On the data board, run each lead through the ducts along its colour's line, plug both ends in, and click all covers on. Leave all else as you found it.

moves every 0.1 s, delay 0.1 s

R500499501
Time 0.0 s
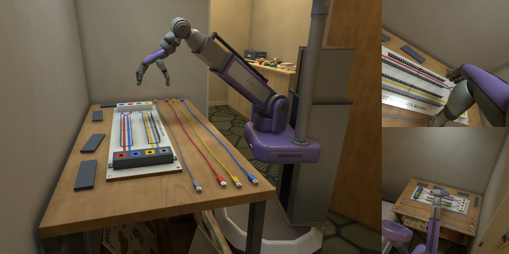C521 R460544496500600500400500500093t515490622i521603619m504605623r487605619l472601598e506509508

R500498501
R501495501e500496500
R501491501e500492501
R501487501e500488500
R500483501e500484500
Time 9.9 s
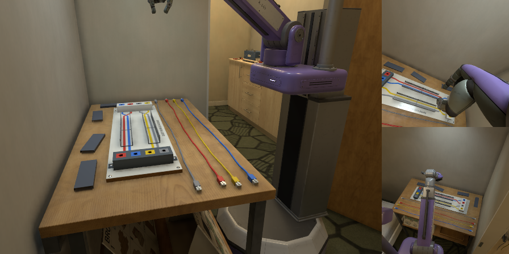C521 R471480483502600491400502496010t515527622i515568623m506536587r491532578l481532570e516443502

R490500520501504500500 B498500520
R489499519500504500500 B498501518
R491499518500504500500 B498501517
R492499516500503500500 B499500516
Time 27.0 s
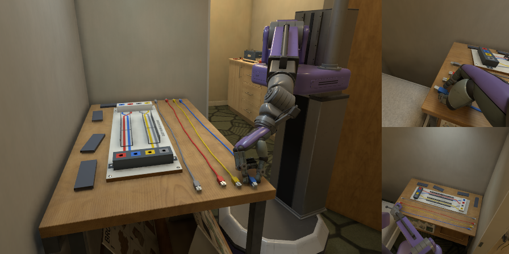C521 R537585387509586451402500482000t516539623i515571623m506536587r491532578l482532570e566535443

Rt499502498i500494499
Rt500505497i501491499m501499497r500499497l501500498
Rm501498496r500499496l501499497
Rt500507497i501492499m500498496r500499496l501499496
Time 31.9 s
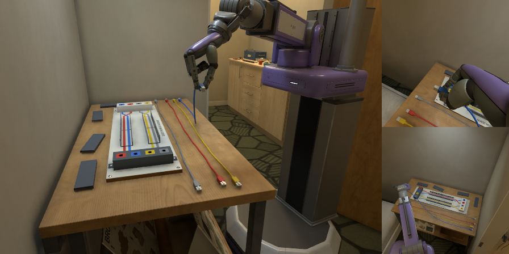C521 R505529406509594467403500475000t516542621i516564623m507533570r492529564l483531556e542486452

R490499515 B496517501
R490499516 B496517500
R491499515 B497516500
R491499515 B497516500
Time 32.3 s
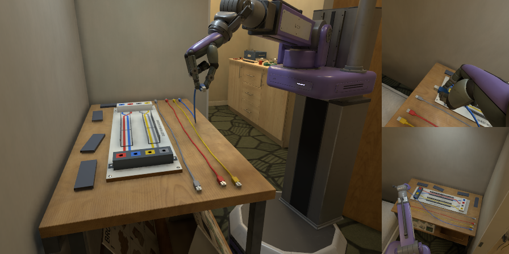C521 R505528406509594467403500475000t516542621i516564623m507533570r492529564l483531556e543486451

R491499513 B497515500
R491499513 B497514500
R492499512 B497513500
R493499511 B497512500
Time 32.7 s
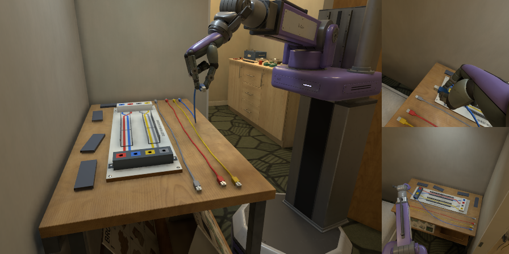C521 R505528405509594467403500475000t516542621i516564623m507533570r492529564l483531556e544486450

R494499510 B498511500
R495499509 B498510500
R495499508 B499509500
R496499507 B499507500
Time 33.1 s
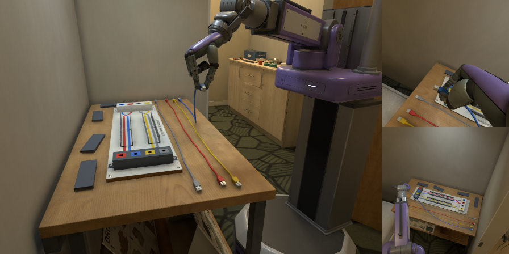C521 R505528405509594467403500475000t516542621i516564623m507533570r492529564l483531556e545486449

R497499506t504524488 B499505500
R498499504 B499503500
hold
hold
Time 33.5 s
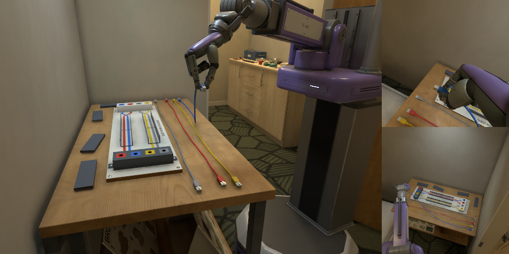C521 R505528405509594467403500475000t517542622i516564622m507533570r492529564l483531556e545486448

R500500502
hold
hold
hold
R492499502502501500500
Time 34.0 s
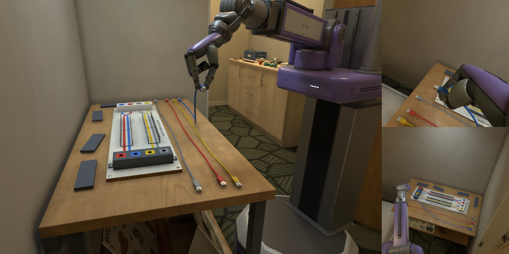C521 R505529405509594467403500475000t517542622i516564622m507533570r492529564l483531556e545486448

R482499502504502501500
R468498501506503501500
R457498501509504501500
R448499502511505502500
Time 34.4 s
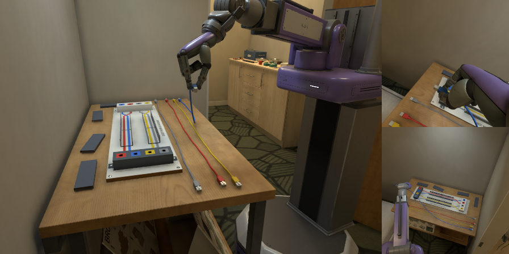C521 R498529406507596472403501478000t517542622i516564622m507533570r492529564l483531556e540485446

R445499503511505502500
R445498502511505502500
R446498502511505503500
R445499502512505503500
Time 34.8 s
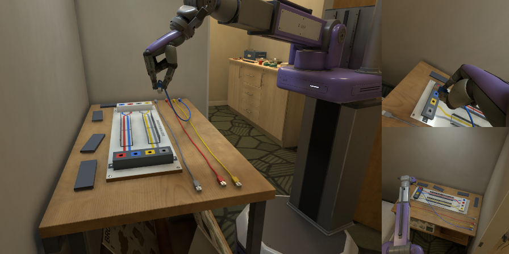C521 R476528406504599486401502485000t517542622i516564622m507533570r492529564l483531556e520482437

R446500502513505503500
R450503501514504503500
R458508501516503504500
R472515500519501504500
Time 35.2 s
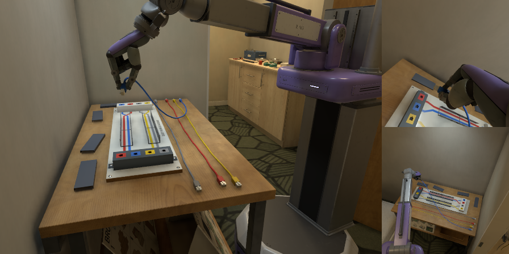C521 R453529407501600504400501491000t517542622i516564622m507533570r492529564l483531556e500482426

R488520499520499504500
R502523498519497504500
R510525498519496504500
R513526498519496503500
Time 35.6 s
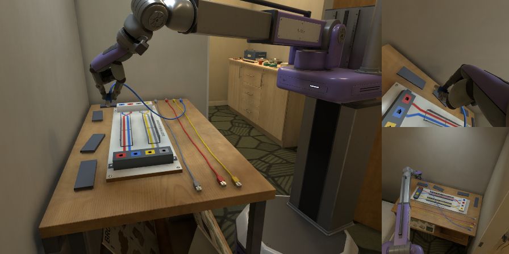C521 R446537408496595531400499491000t517542622i516564622m507533570r492529564l483531556e495490414

R513527498519496503500
R513527498518496503500
R513526498518496503500
R513527498518496503500
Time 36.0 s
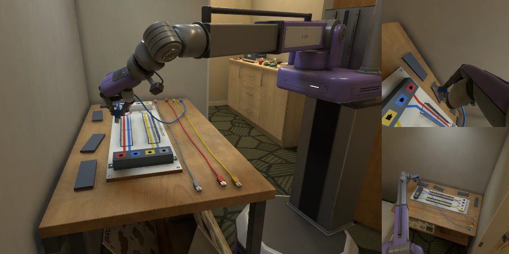C521 R451548407489583554401497484000t517542622i516564622m507533570r492529564l483531556e502504405

R512528498519496503500
R513527498519496503500
R512526499518496503500
R512524499516496502500
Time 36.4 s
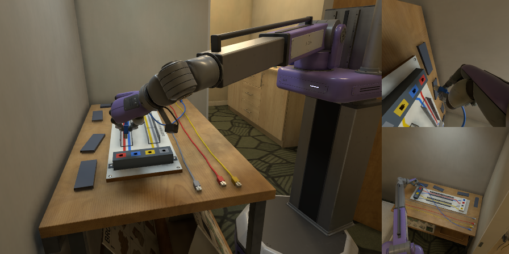C521 R455559407482565574402498478000t517542622i516564622m507533570r492529564l483531556e508521396

R509520500513497502500
R507514500510498501500
R504508501506499501500
hold
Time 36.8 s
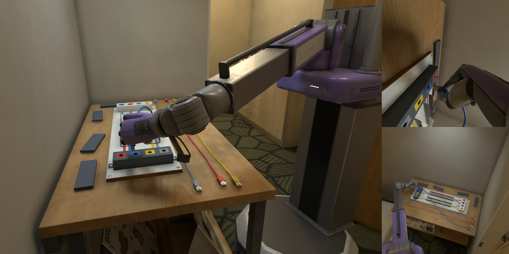C521 R459567406477549584404500473000t517542622i516564622m507533570r492529564l483531556e513534392

hold
hold
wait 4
R501499501t502522490i504475492
Rt502520490i504476492
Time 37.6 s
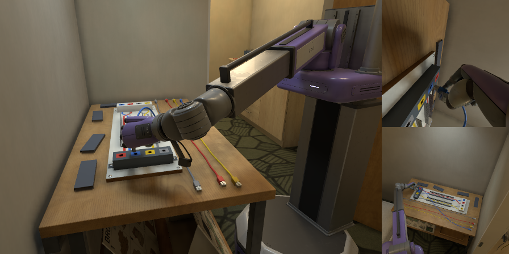C521 R459568406476547585404500473000t517542622i516564622m507533570r492529564l483531556e514536392

Rt502519491i504477493
Ri503478493
Ri502479494
Rt501518492
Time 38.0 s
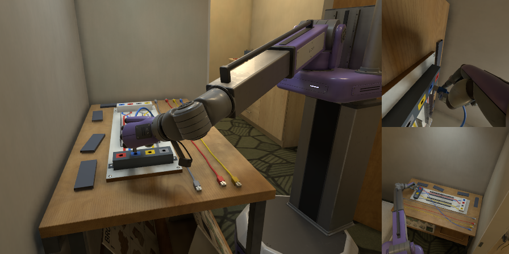C521 R459568406476547585404500473000t517542622i517564623m507533570r492529564l483531556e514536392

Ri503480494
hold
hold
Rt502520491i503482495
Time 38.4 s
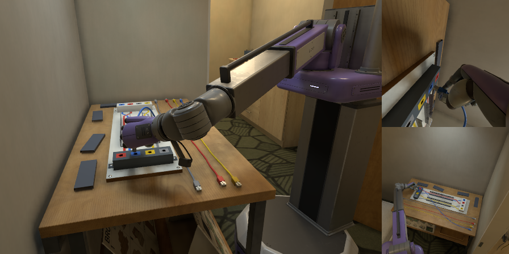C521 R459568406476547585404500473000t517541622i516563622m507532570r492529564l483531556e514536392

hold
hold
R500500501503501499500
R500501500507502497500
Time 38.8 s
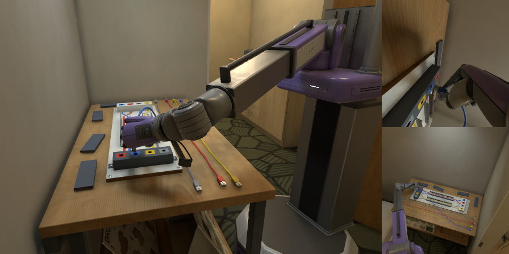C521 R459568406476547585404500473000t517541622i516564622m507533570r492529564l483531556e514536392

R500502500507502497500
R500501500505501498500
R500502501
R501503501
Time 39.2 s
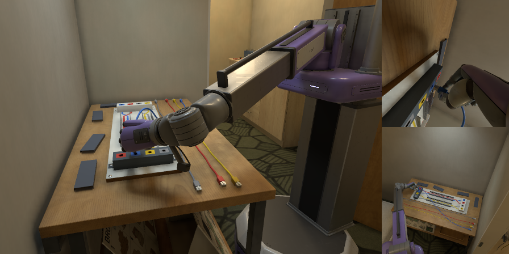C521 R459569406480540589403506475000t517541622i516564622m507533570r492529564l483531556e512538389

R501503501
R501503501
R500502501
hold
